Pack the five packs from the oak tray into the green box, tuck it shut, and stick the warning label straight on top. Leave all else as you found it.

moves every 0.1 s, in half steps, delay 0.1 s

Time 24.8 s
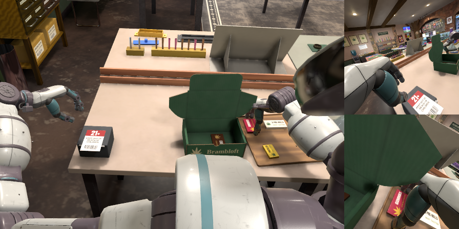C540 R598721499491600499494500600094t522500653i530615655m506615654e659684372 L415679461545588514459534416031t521468653i530416655m506416654e416665332

R500506500
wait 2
R500502500t500503500i500499500m500498500
Rt500507500i500496500m500495500
hold
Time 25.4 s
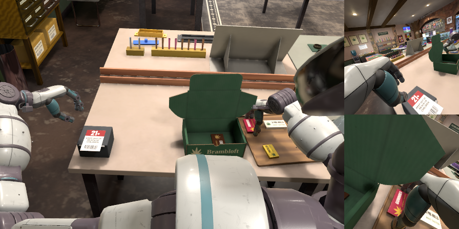C540 R598721499491600500494499600093t522502653i530615655m506615654e659684372 L415680461545588514459534416031t521468653i530416655m506416654e416665332

Rt500506501i500496500m500495501
Rt500506501i500496500m500495501
Rt500501500i500501500m500495500
Rt500499500i500499500m499500500
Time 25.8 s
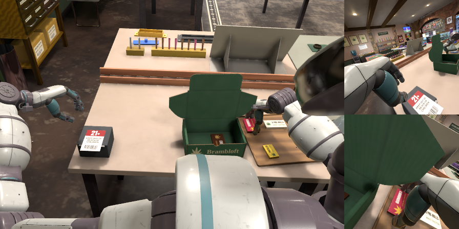C540 R598721499491600500494499600084t522507653i530611655m506611654e659684372 L415679461545588514459534416031t521468653i530416655m506416654e416665332

Rt500503500i500497500m500499500
Rt500509500i500494500m500498500
Rt500511500i500493500m500497500
hold
Rt500511500i500492500m500495500
hold
R502498500t501511500
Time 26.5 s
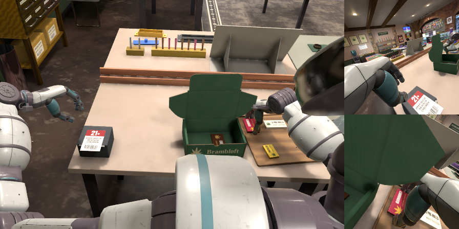C540 R598721499491600500494499600081t521508653i530609654m506610654e659684372 L414679461545588514459534416031t521468653i530416655m506416654e416665332

R502492500
R504478499
R508460501500502500500
R519442495502498500500
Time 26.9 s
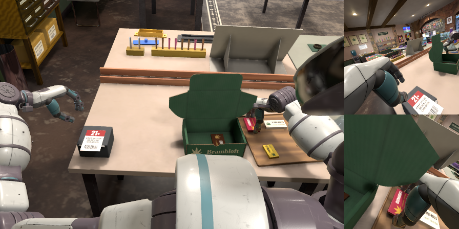C540 R599717499491600500494500600081t521508653i530609654m506610654e660683372 L415679461545588514459534416031t521468653i530416655m506416654e416665332

R529422481506494499500
R535412459512486498500
R536410439518478497500
R534418425519472495500
